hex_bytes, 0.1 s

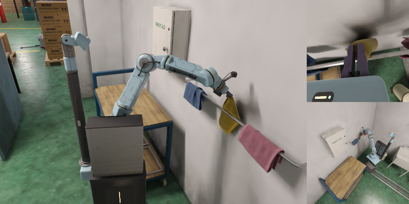R 426 497 1011, 76 61 23, 34 -6 -94, 6. Base. Camera 1794, 1 48 88, 100 -3 0

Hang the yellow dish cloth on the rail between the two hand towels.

7488017988097E37FAFFF800800800
